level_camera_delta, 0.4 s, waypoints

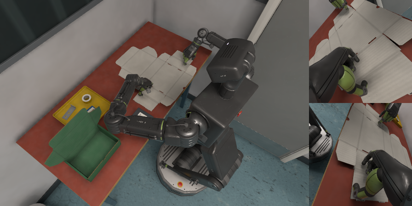R 284 1073 985, 4 100 4, -76 6 -65, 38, tips 15 10 114, 15 83 114, 6 43 74, -10 40 66, -22 39 60. L -25 1078 721, -5 100 -7, -64 -8 -77, 38, tips 13 -11 114, 15 -83 115, 6 -43 74, -10 -40 66, -21 -39 60. Base. Camera 1969, 3 86 51, 100 -3 0

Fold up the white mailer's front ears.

R488509500503496496501t500500501i500500501m500500500r500500500l500500500 L501505499499498500499t502500500i500500500m500500500r500500500l500500500 B500500500
